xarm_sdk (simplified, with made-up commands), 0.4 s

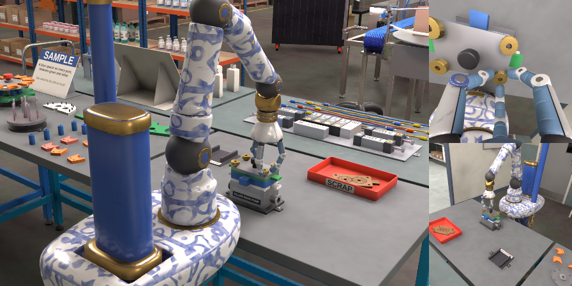R 374 -21 137, 0 0 -100, -30 -95 0, 26, tips 0 -21 146, 19 11 146, -18 9 147. Base. Camera -877 -814 784, 73 58 -36, 62 -78 1
arm.set_servo_cartesian([373.9, -21.1, 136.8, 179.9, 0.2, -17.3])
arm.set_gripper_position(155)
arm.move_thumb(0.0, -20.8, 146.4)
arm.move_index(18.7, 10.6, 146.3)
arm.move_middle(-18.3, 9.2, 146.8)
base.move(0.0, 0.0, 0.0)

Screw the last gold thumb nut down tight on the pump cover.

arm.set_servo_cartesian([374.1, -20.9, 140.1, 179.8, 0.1, 38.8])
arm.set_gripper_position(164)
arm.move_thumb(0.0, -21.2, 146.2)
arm.move_index(19.5, 10.8, 146.3)
arm.move_middle(-19.5, 10.7, 146.3)
base.move(-0.1, 0.0, 0.0)
